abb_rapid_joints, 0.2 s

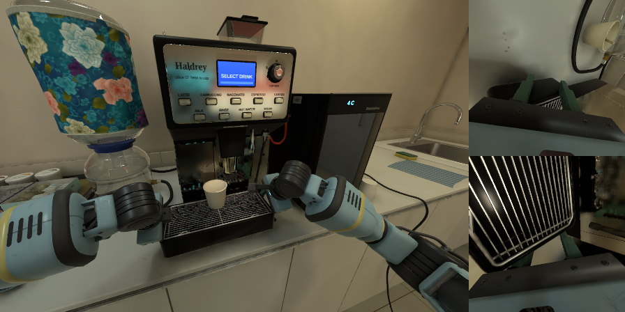R joints 85 44 -44 108 44 -92 133, 617 -272 68, 61 -2 -80, 80 1 61, 50. L joints 117 25 -88 99 54 -83 165, 618 81 64, 59 1 -80, 80 -1 59, 49. Torso joints 392. Base. Head -17 22. Camera 208 -27 434, 89 -27 -38, -30 -96 0
T_ROB_R: MoveAbsJ [85.0,43.6,-43.8,108.2,43.9,-91.7,133.2], vmax, fine, tool0;
T_ROB_R: g_MoveTo 50.2;
T_ROB_L: MoveAbsJ [117.4,25.3,-87.9,99.3,54.5,-82.6,165.2], vmax, fine, tool0;
T_ROB_L: g_MoveTo 49.4;
Set_torso [392.4];
Set_base [0.0,0.0,0.0];
Set_head [-17.2,22.1];

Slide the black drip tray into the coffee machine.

T_ROB_R: MoveAbsJ [84.1,46.6,-41.8,106.7,46.7,-88.9,130.3], vmax, fine, tool0;
T_ROB_R: g_MoveTo 50.1;
T_ROB_L: MoveAbsJ [117.5,17.6,-87.8,93.4,53.9,-83.4,167.5], vmax, fine, tool0;
T_ROB_L: g_MoveTo 49.0;
Set_base [0.0,0.1,0.0];
